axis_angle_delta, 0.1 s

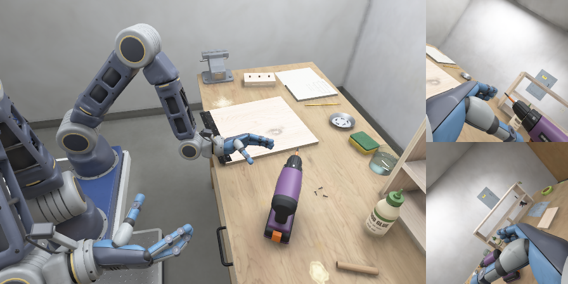R 493 -326 368, 66 75 11, 75 -64 -17, 81, tips 13 -10 103, 18 89 104, 3 90 105, -11 90 102. L 753 -47 197, 63 -78 -1, -78 -63 -4, 81, tips 13 10 103, 18 -89 104, 3 -89 105, -11 -90 102. Camera 559 -586 759, 7 73 -68, 99 -14 -4

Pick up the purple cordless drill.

right position: 0.0 0.0 0.0; rotation: -0.06 -0.93 0.36 0.1
left position: -0.2 -4.1 -3.3; rotation: -0.20 -0.88 -0.43 1.2
